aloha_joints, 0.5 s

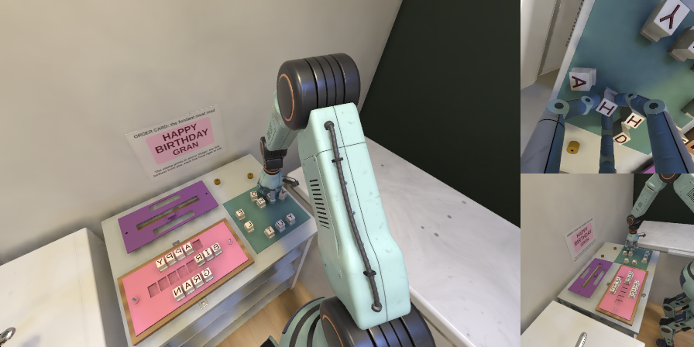R joints 20 37 106 4 30 -113, 446 -167 855, 0 -1 -100, 0 100 -1, 25, tips 0 -20 145, 18 10 146, -18 10 146. Torso joints 292. Base. Camera 37 165 1544, 56 -39 -73, -57 -82 0
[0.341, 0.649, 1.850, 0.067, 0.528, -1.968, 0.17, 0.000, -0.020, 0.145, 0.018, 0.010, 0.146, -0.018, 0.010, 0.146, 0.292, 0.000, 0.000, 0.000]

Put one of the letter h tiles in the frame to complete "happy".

[0.336, 0.572, 1.863, 0.059, 0.591, -1.954, 0.06, 0.000, -0.014, 0.143, 0.009, 0.006, 0.141, -0.009, 0.005, 0.141, 0.292, 0.000, 0.000, 0.000]
